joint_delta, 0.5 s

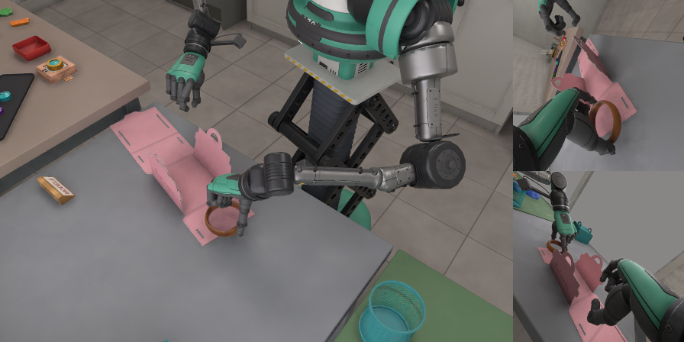R joints 37 68 -56 138 24 -37 45, 412 -79 119, 34 27 -90, 71 56 43, 22, tips 16 21 107, 17 73 108, 6 44 75, -10 40 66, -21 39 59. L joints 24 42 -22 103 74 -72 -69, 485 181 36, 32 0 -95, -4 100 -2, 60, tips 15 4 125, 15 -96 126, 6 -45 63, -10 -43 56, -22 -42 51. Torso joints 328. Base. Camera 754 658 762, -40 -55 -73, -80 60 0

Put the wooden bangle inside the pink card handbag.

R500501500500500501500501t500500500i500500500m500500500r500500500l500500500 L515470467509461507538485t500486502i501515501m500501500r500501500l500500500 B500500500
